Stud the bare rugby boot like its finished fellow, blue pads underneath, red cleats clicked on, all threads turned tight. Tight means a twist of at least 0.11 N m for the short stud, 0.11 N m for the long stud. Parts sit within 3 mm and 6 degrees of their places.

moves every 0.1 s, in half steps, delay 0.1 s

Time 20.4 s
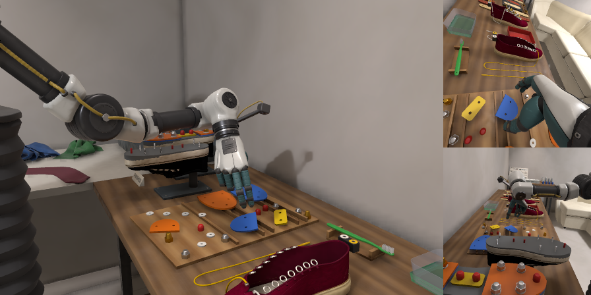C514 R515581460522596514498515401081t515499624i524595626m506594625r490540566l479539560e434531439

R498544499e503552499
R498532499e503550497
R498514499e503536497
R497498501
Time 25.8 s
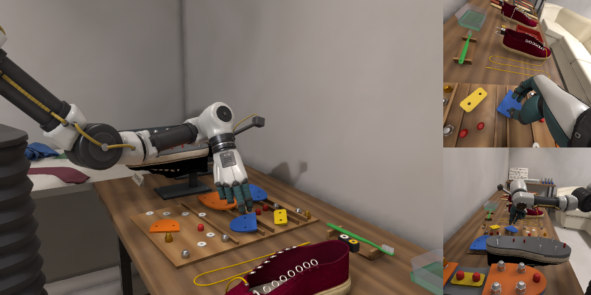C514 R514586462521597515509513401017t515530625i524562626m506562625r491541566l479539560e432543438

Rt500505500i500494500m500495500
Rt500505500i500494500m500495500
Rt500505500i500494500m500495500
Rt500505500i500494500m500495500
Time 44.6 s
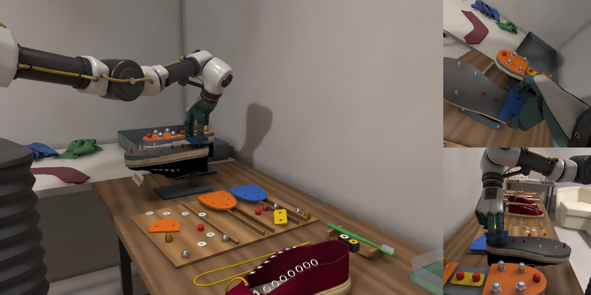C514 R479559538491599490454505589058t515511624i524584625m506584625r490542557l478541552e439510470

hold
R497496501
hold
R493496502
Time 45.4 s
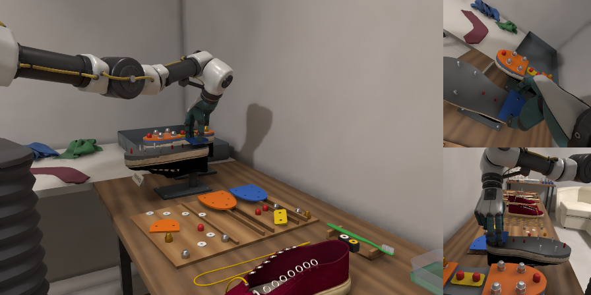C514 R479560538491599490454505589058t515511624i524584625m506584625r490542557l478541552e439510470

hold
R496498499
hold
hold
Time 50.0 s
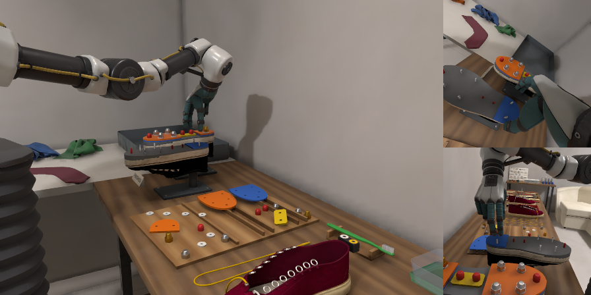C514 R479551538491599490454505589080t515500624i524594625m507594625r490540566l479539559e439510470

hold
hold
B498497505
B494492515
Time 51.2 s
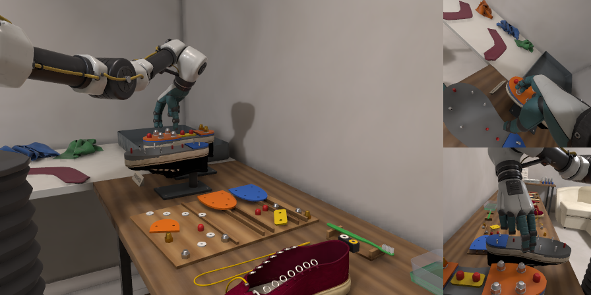C514 R452551544495599487429505570080t515500624i524594625m507594625r490540566l479539559e434509468

B473457577
B473457576
B473457576
B474459574
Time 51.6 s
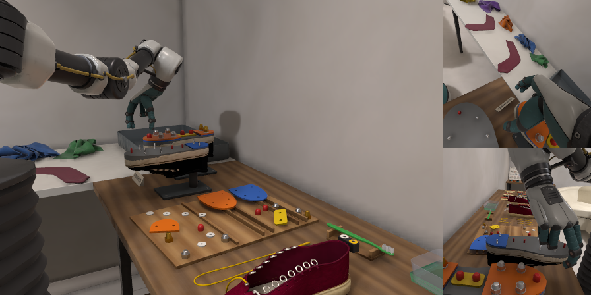C514 R430551544498599487415505552080t515500624i524594625m507594625r490540566l479539559e431509465

B476462568
B478464563
B480469555
B483474547
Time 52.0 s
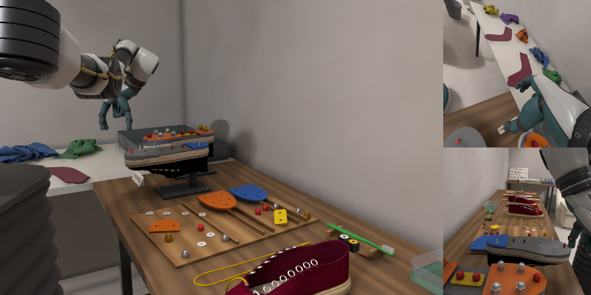C514 R414551539500599486406505535080t515500624i524594625m507594625r490540566l479539559e429509462

B486479538
B489485528
B493491518
hold
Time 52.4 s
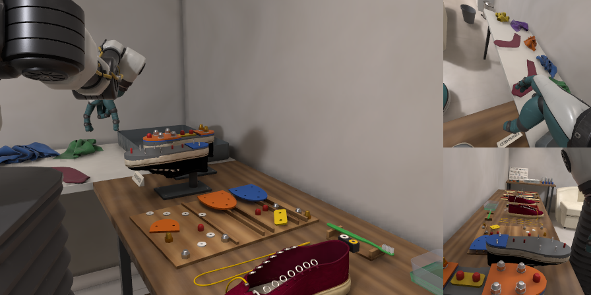C514 R407551536501599486404505527080t515500624i524594625m507594625r490540566l479539559e428509461

hold
hold
R499476496502502501500t500504500i500498500m500498500 B500500501
R505458491502504501500t500512501i500495501m500495500r500500498l500500499
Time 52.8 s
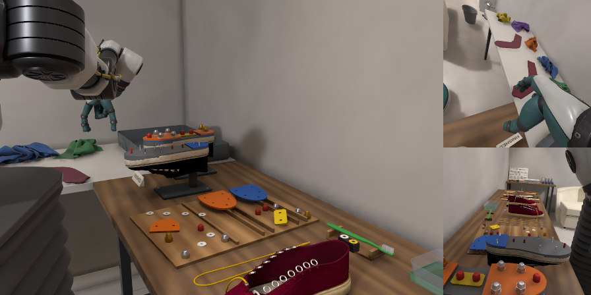C514 R405550537501599487404505526079t515500624i524594625m507594625r490540566l479539559e428510461

R514456479504510499500t500506501i500497501m500497500r499500500l500501500
R520468469504516499500t500498500i500499500m499500500r500500501l500500501
R526486456504520499500i500501499m500502500l500500501
R532498446502522501500
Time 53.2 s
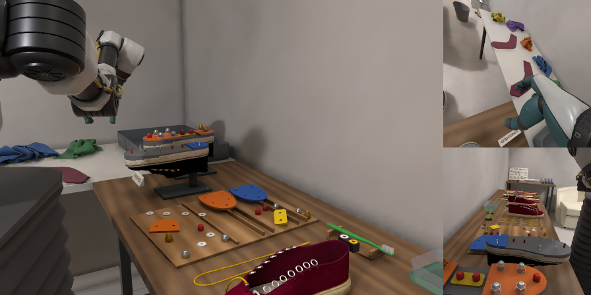C514 R408544533500599490406504534072t515505625i524591626m506591625r490540566l479539560e429518459

R537508439502522501500
R544514431504526499500
R549518422506530500500
R555524412506532502500
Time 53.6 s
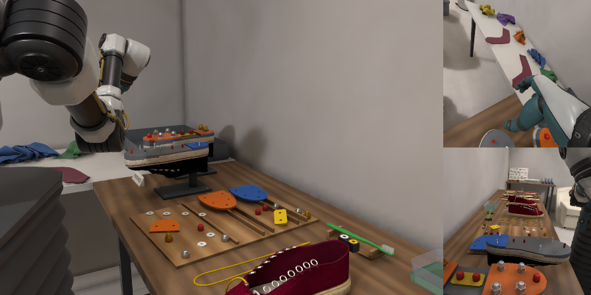C514 R417546520499600493413502550075t515502624i524592625m506592625r490540566l478539560e434537450

R559526409506534502500
R559530407504534499500
R559532409504536499500
R560534411503536499500
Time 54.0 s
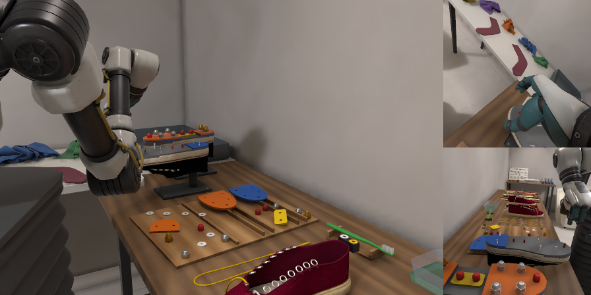C514 R430553500497600499430499572075t515502624i524592625m506592625r490540566l478539560e448559428

R562536412501538498500
R562540416501538498500
R563546421501540496500
R565552426499540496500
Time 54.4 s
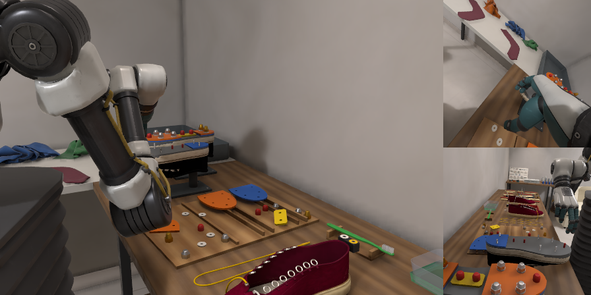C514 R444562483498600501452498588075t515502624i524592625m506592625r490540566l478539560e467566404

R566556430499540497500
R564560434499540497500
R564566436499540497500
R555570443499536497500
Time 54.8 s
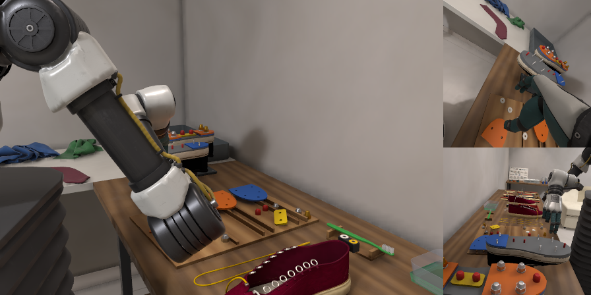C514 R458574470500600501479499598076t515502624i524592625m506592625r490540566l478539560e490557377

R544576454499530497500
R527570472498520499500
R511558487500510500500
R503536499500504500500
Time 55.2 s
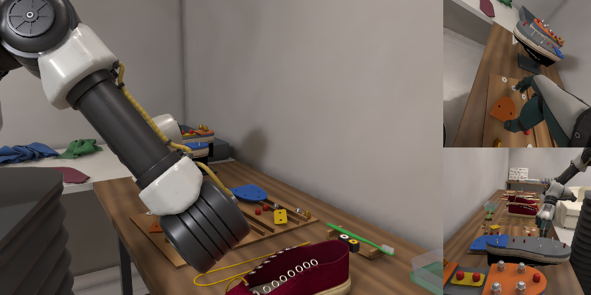C514 R464588463500600500494500600076t515502624i524592625m506592625r490540566l478539560e491554364

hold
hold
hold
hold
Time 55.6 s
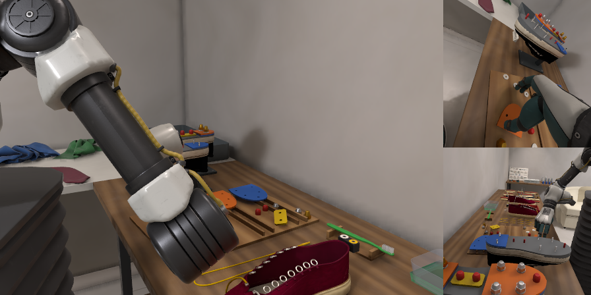C514 R465591463500600500494500600076t515502624i524592625m506592625r490540566l478539560e489556363

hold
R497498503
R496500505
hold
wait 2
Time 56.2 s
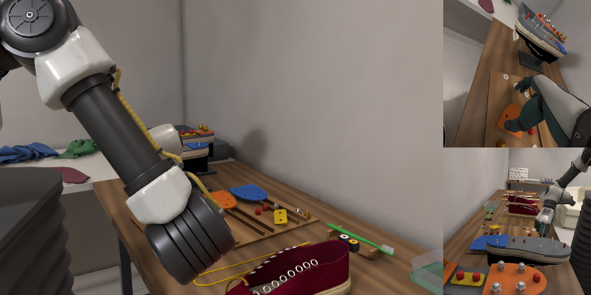C514 R464591463500600500494500600076t515502624i524592625m506592625r490540566l478539560e488557363

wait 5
R508490496
R518484492
R526486486
R529496485
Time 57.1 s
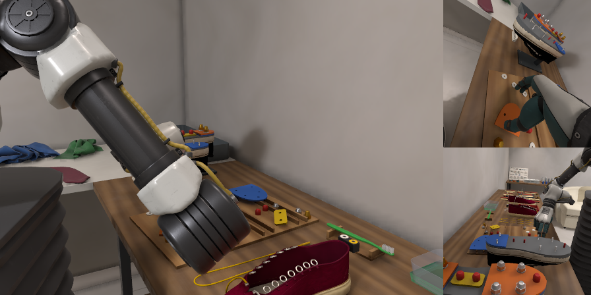C514 R466589463500600500494500600076t515502624i524592625m506592625r490540566l478539560e496550363

R526504488
R516510491
R506508494
hold
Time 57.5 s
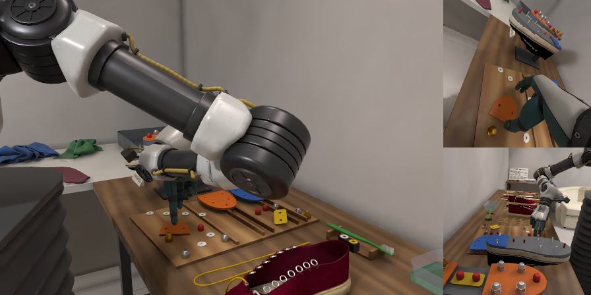C514 R472590459500600500494500600076t515502624i524592625m506592625r490540566l478539560e515525368

hold
hold
hold
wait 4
R499508502
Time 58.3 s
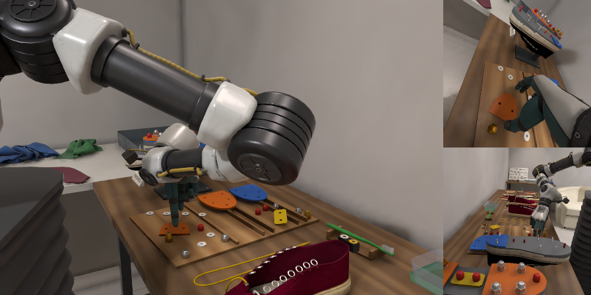C514 R472591459500600500494500600076t515502624i524592625m506592625r490540566l478539560e515524368

R499520504
R497526503
R494524500
R496520501
